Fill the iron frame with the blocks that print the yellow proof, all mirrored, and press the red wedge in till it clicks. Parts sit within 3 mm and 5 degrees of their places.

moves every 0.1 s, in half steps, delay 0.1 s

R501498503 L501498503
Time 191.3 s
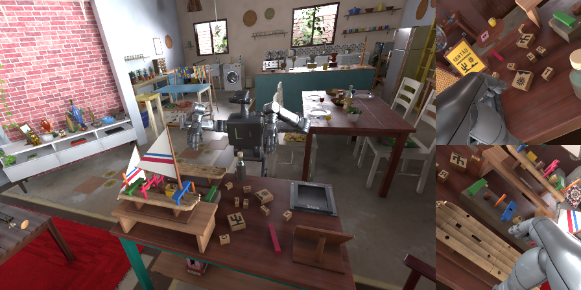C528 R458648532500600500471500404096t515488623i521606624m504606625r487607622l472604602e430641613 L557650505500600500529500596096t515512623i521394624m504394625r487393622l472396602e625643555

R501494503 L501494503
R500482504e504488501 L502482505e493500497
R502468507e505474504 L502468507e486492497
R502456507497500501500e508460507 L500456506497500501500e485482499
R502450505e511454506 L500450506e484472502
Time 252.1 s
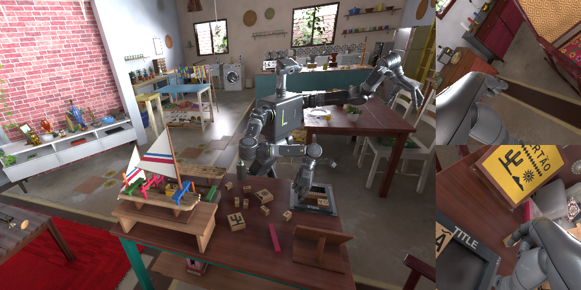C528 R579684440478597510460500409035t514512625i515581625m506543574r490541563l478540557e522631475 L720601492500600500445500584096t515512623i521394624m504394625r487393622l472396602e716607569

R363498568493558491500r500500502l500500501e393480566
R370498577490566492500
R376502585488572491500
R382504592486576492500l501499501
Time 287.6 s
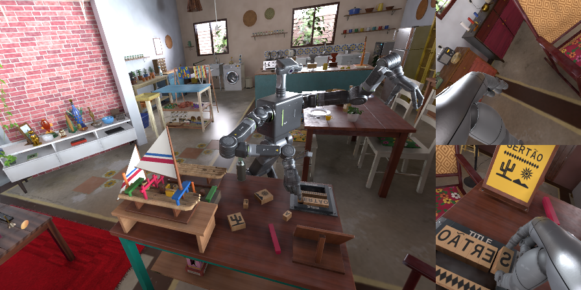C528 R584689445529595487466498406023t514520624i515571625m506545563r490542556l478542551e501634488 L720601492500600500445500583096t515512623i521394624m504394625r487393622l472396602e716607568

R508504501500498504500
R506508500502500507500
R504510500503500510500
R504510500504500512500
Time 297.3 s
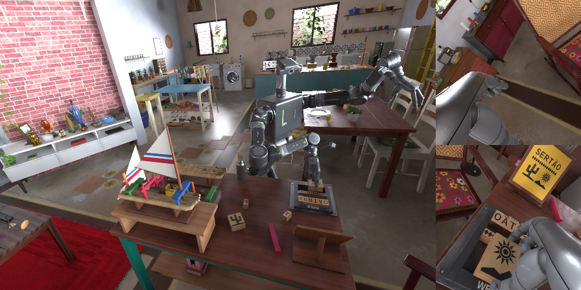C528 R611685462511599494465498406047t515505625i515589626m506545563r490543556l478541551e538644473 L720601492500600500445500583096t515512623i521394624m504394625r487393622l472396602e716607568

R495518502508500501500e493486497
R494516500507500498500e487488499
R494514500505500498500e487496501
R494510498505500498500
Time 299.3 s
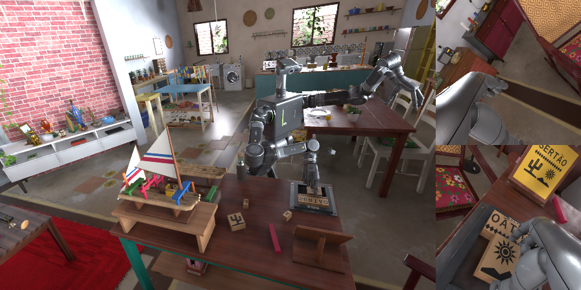C528 R607690456510599495465499406047t515504625i515588626m506545563r490543556l478541551e533642474 L720601492500600500445500583096t515512623i521394624m504394625r487393622l472396602e716607568

R512496507
R512498509
R512498509
R510498508
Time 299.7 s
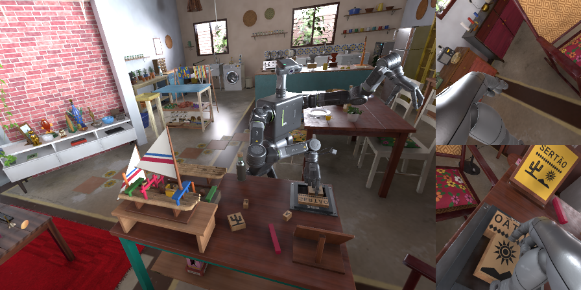C528 R609690456509599494465498406047t515505625i515588626m506545563r490543556l478541551e535643473 L720601492500600500445500583096t515512623i521394624m504394625r487393622l472396602e716607568

R510498508
R510498508
R511500506
R511502506
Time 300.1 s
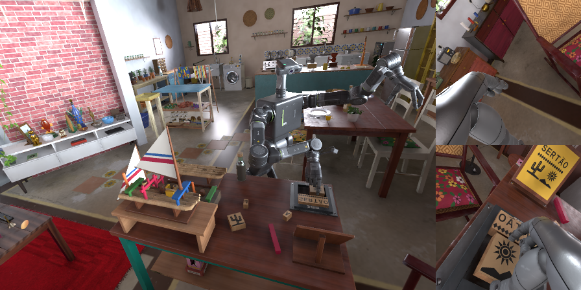C528 R611690458509599494465498406047t515505625i515588626m506545563r490543556l478541551e538644473 L720601492500600500445500583096t515512623i521394624m504394625r487393622l472396602e716607568

R511502506
R509504505
R507506503
R506508502
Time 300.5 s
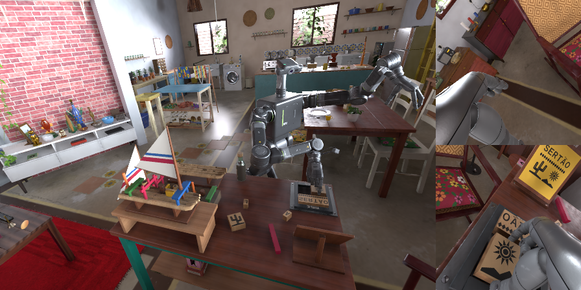C528 R613691458509599494465498406047t515505625i515588626m506545563r490543556l478541551e540645473 L720601492500600500445500583096t515512623i521394624m504394625r487393622l472396602e716607568

R504506500
R503506499
R502502501
hold
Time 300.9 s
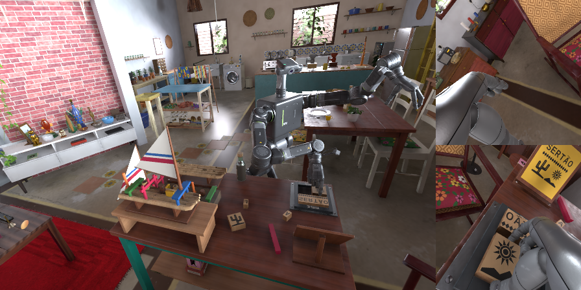C528 R614693458509599494465498406047t515504625i515588626m506545563r490543556l478541551e541645473 L720601492500600500445500583096t515512623i521394624m504394625r487393622l472396602e716607568

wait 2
Rt500505500i500495500
R499498502t501500500i500501500
R499496504t500499500
Rt500498500i500501500
R499490504t500498500i500502500
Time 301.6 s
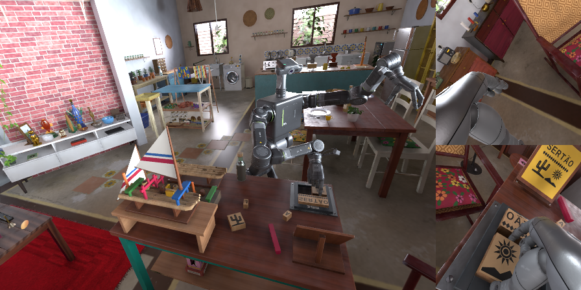C528 R615693458509599495465498406049t515504625i515590625m506545563r490543556l478541551e541646473 L720601492500600500445500583096t515512623i521394624m504394625r487393622l472396602e716607568

R499484502t500497500i500503500e501488496
R499476502t500498500
R492472499500498500500t500498500i500502500m500499505r500498503l500500503
R459470489500494500500m500498507r500497504l500499503
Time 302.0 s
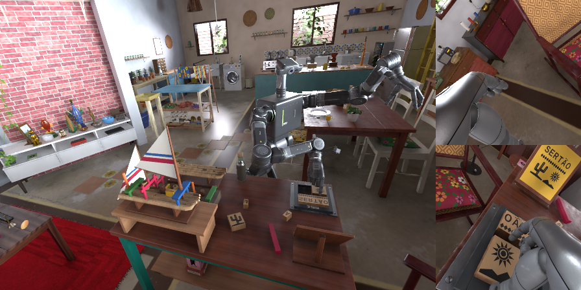C528 R615690458509599494465498406053t515501625i515593625m506545563r490543556l478541551e541644472 L720601492500600500445500583096t515512623i521394624m504394625r487393622l472396602e716607568

R420470474499488502500t500499500i500501500m500499508r500498507l501498506
R380476461501484503500t500499500m500500506r500500504
R359482455501480503500m500500505r500500503l500500503e345444552
R347488452500478504500r500500502l500500502e339436574
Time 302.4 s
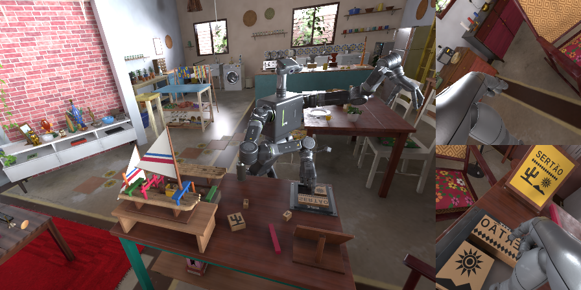C528 R598685453508600496473498404054t515500625i515594625m506544572r490541562l479539557e525638475 L720601493500600500445500583096t515512623i521394624m504394625r487393622l472396602e716607569

R347490452500478504500r500500502l500500502
R348492451500478504500r500500502
R349494451500478504500r500500502
R351496452500478504500
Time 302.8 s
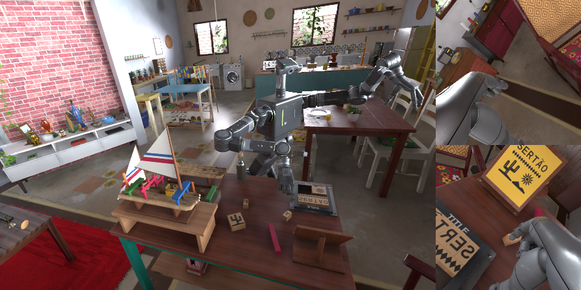C528 R567684443506600497489498401055t515499625i515594625m506543574r490541565l478539559e495626492 L720601492500600500445500583096t515512623i521394624m504394625r487393622l472396602e716607568

R351498452500478504500
R351500452499478504500
R349500451499478504500e467468564
R349504451499478504500
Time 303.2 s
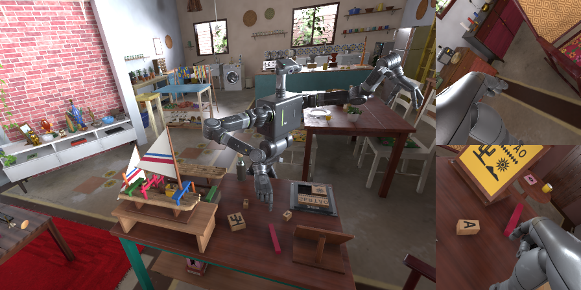C528 R537685433503600499504498400055t515499625i515594625m506543574r490541566l478539559e482615510 L720601492500600500445500583096t515512623i521394624m504394625r487393622l472396602e715607568

R354506451499478504500
R369510457499480504500
R389512464499484504500
R429516477499490504500
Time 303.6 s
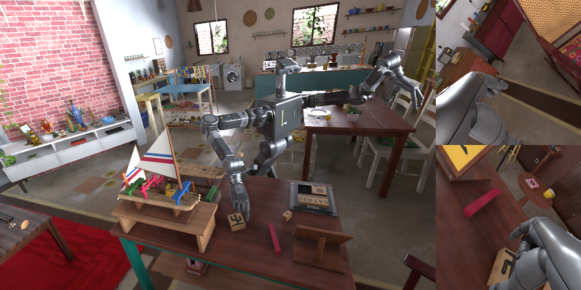C528 R509686423502600499517499402055t515499625i515594625m506543574r490541566l478539559e479611517 L720601492500600500445500583096t515512623i521394624m504394625r487393622l472396602e716607568

R464516488499494502500
R490510498
hold
hold
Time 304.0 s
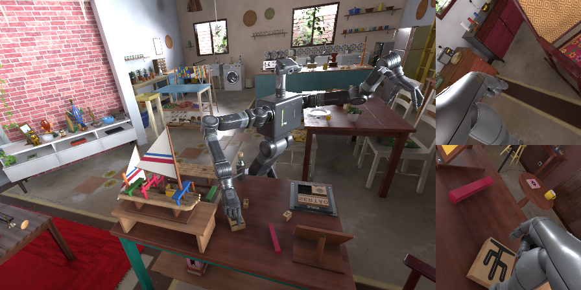C528 R501690421501600499521498402055t515499625i515594625m506543574r490541566l478539559e479612516 L720601492500600500445500583096t515512623i521394624m504394625r487393622l472396602e716607569

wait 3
R504498501
R506498502
hold
hold
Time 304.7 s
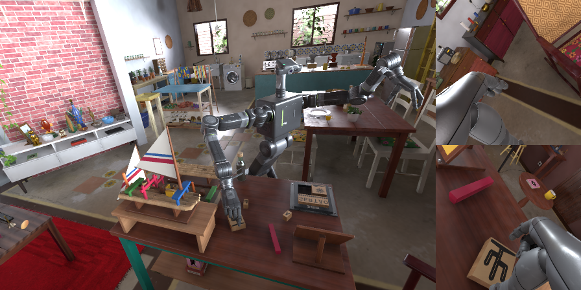C528 R502690421501600499521498402055t515499625i515594625m506543574r490541566l478539559e479612515 L720601492500600500445500583096t515512623i521394624m504394625r487393622l472396602e716607569

hold
R498504506t500497500i500503500
R497512507499500502500
R497520507
R500522504
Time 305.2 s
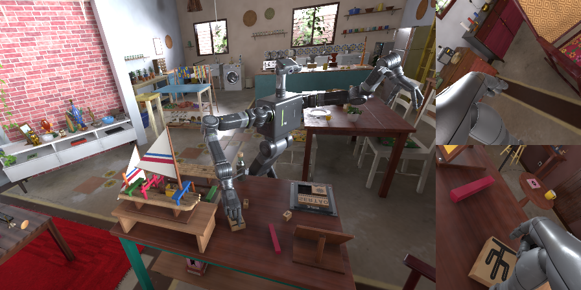C528 R502691421500600498521498402058t514497625i515597625m506543574r490541566l478539559e479612515 L720601492500600500445500583096t515512623i521394624m504394625r487393622l472396602e716607569

R499518502
R502510501
hold
hold
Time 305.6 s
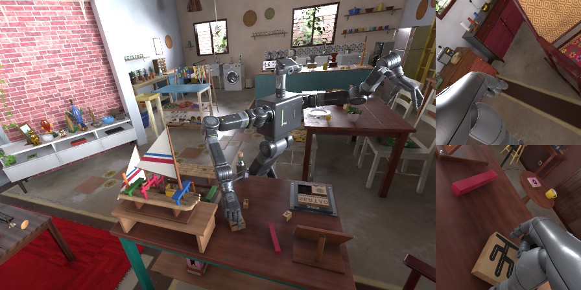C528 R501695421500600498521499402059t514496625i515597625m506543574r490541566l478539559e480613514 L720601492500600500445500583096t515512623i521394624m504394625r487393622l472396602e716607569

R501498503
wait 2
R501496503498500499500t500505500i500495500
Rt500510500i500489500
R501498503t500502500i500498500
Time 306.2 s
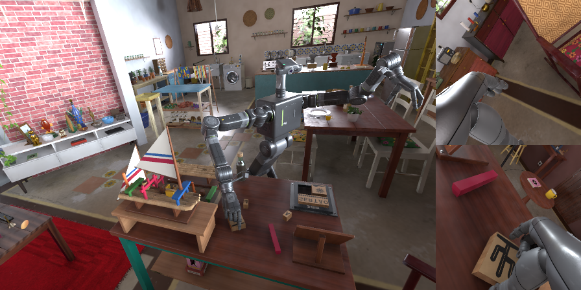C528 R502695421500600498521498402058t515497625i515596626m506543574r490541566l478539559e480613514 L720601492500600500445500583096t515512623i521394624m504394625r487393622l472396602e716607569

Rt500507501i500494501m500500498r500500498l501500499
Rt500501500i500498500m499500500r500499500l501500500
R501494503t501506500i501492500m500500499r500500499l500500499
R501484503t501509500i501490500m500500497r500500497l500500498
R503472503500498500500t501511500i501489500
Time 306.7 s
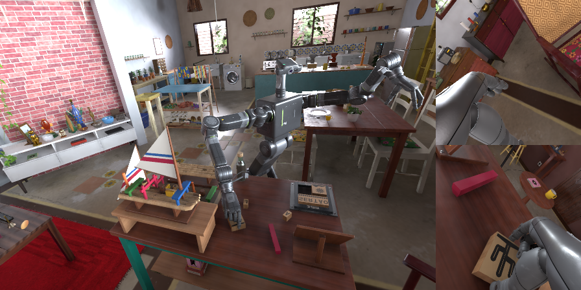C528 R501695421500600498521498402048t515503625i515589626m506543573r490540565l479539559e480613514 L720601492500600500445500583096t515512623i521394624m504394625r487393622l472396602e716607569

R516452508500488500500t500512500m500500497r500500497l501501497
R536438518500474500500i500489500m500500497r500500497
R569442533499448502500m500500497l501501498
R599460548499424502500m500500497r500500497l500500498e493514512
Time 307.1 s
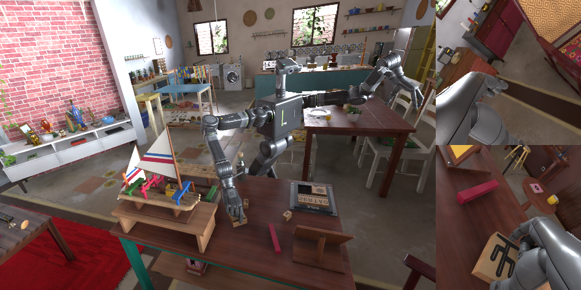C528 R504688423500600498529498404047t515504625i515588626m506544569r490540561l479540555e479611517 L720601492500600500445500583096t515512623i521394624m504394625r487393622l472396602e716607569

R616474555499410502500e498524499
R620482556497408501500m500500497r500501497l500500498
R620488556497408501500
R622490557499406502500
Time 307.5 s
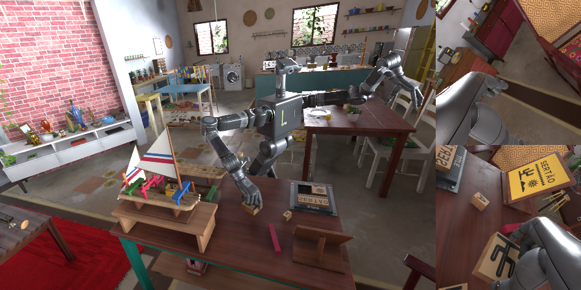C528 R525682432500600497575498433047t515504625i515588626m506544566r490540558l479540553e478614518 L720601493500600500445500583096t515512623i521394624m504394625r487393622l472396602e716607569

R620490556500408500500m500501498r500501499l500501498
R620492556498408499500
R620496556498408499500
R620496556498408499500r499501499
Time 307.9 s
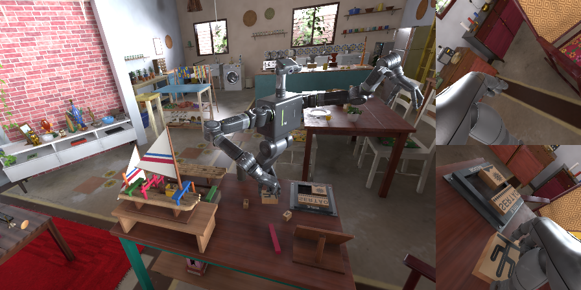C528 R545680442501600496599498483047t515504625i515588626m506544564r490542557l478541552e483618508 L720601492500600500445500583096t515512623i521394624m504394625r487393622l472396602e716607568

R618498556498408499500
R618500556498410499500
R620502556498408499500
R614504554498412499500e604522418
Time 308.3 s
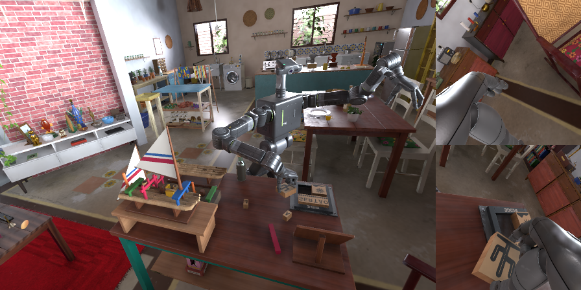C528 R572681454504600496585498552047t515504625i515588626m506545563r490543556l478541551e496624492 L720601492500600500445500583096t515512623i521394624m504394625r487393622l472396602e716607568

R605506551499418497500e607514427
R588508544499432497500e599514443
R557512530498456499500
R530514518500476500500
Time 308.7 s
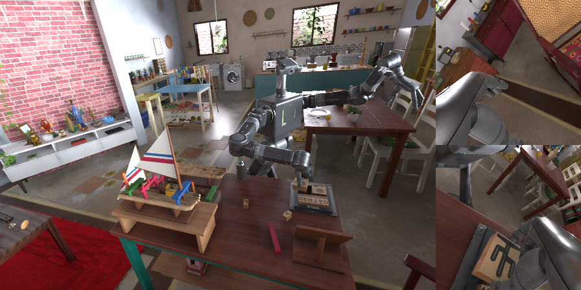C528 R593682463507600498544498590047t515504625i515588626m506545563r490543556l478541551e516627477 L720601492500600500445500583096t515512623i521394624m504394625r487393622l472396602e716607568

R510510508500490500500
hold
hold
hold
